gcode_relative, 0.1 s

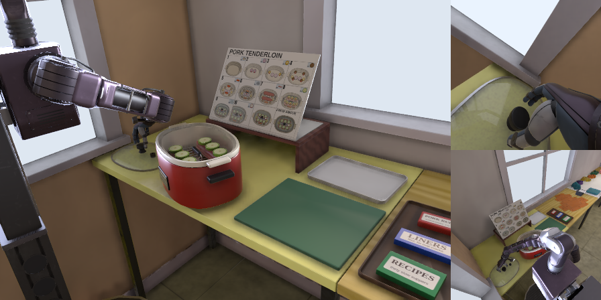R 390 225 60, -13 0 -99, -6 100 0, 62, tips 13 2 105, 20 76 105, 5 78 105, -8 34 55, -18 33 50. Base. Camera -105 -1066 628, 52 74 -43, 79 -61 -8

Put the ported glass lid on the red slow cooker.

G91 G1 X-0.1 Y0.0 Z-5.7 A0.0 B0.0 C0.0 S52.8
M100 (thumb) 1.0 4.8 0.0
M100 (index) 0.0 -1.8 0.2
M100 (middle) 0.0 -3.1 0.1
M100 (ring) 0.0 -1.0 -1.1
